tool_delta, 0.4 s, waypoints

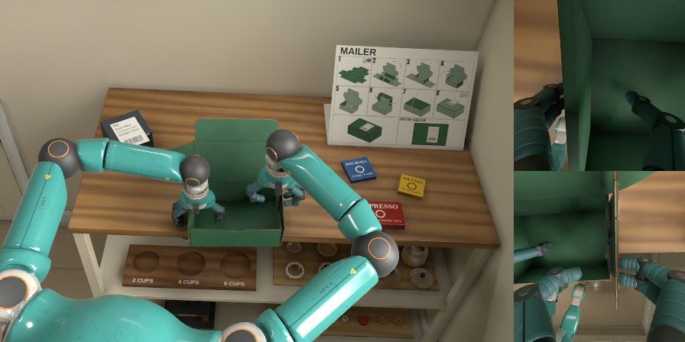R 92 1099 901, -1 99 15, 100 1 2, 45, tips 0 -32 129, 12 31 131, -12 31 130. L -100 1215 924, 0 99 14, 100 -1 2, 78, tips 0 48 146, 12 -47 147, -12 -47 147. Base. Camera 1234, 3 74 67, 100 -4 0

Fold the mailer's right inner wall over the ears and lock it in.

R509448539500500500499t500500500i500499500m500498500 L497499518501500500502t500504500i500500500m500504502 B500500500
